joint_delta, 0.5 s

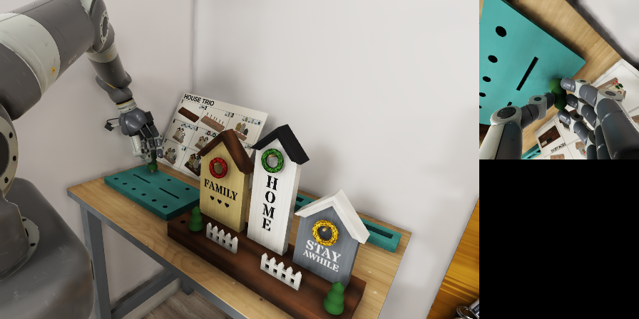R joints -49 68 9 52 -54 74 11, 590 534 84, 31 -19 -93, 77 62 13, 16, tips 0 -19 175, 30 11 177, 0 20 179, -30 9 176. Torso joints 800. Base. Camera 76 -340 492, 69 62 -38, 69 -72 8

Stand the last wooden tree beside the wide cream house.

R505458499547500494498485t500505498i500500500m500491498r500500500 B500500500
